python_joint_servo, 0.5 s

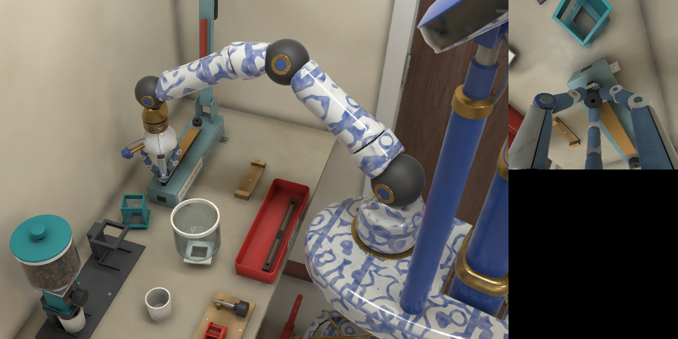R joints 10 54 35 71 -30 64 74, 630 88 886, 0 1 -100, 67 -74 -1, 22, tips 0 -19 146, 17 9 146, -15 11 146. Torso joints 515. Base. Camera -165 931 2022, 37 -60 -71, -85 -52 -1
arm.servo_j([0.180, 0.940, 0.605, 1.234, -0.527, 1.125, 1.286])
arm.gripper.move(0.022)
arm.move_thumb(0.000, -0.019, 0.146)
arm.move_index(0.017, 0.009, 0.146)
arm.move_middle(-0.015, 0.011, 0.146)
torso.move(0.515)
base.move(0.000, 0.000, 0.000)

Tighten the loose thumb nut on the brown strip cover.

arm.servo_j([0.055, 0.886, 0.366, 1.232, -0.310, 1.084, 2.256])
arm.gripper.move(0.007)
arm.move_thumb(0.000, -0.004, 0.139)
arm.move_index(0.001, 0.002, 0.138)
arm.move_middle(0.002, -0.001, 0.136)
